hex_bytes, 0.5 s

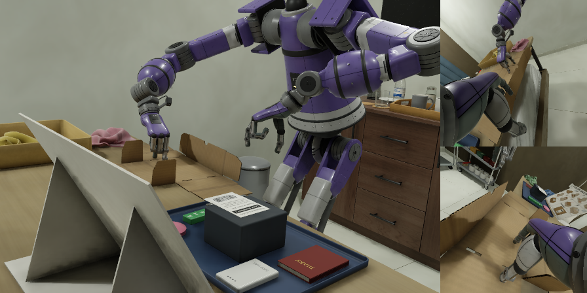R -170 399 1381, 0 100 -1, 47 0 -88, 49, tips 16 1 126, 15 86 128, 6 45 63, -10 44 55. L 134 318 1265, -8 100 2, 95 8 -31, 48, tips 15 -4 124, 15 -90 124, 6 -44 74, -10 -40 66. Base. Camera 417, 1 25 97, 100 -4 0

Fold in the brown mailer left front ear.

800800800800800800A57800800800800800800800800800800800800707800A7C8057FF865811800800800800800800800800800800800800800800800
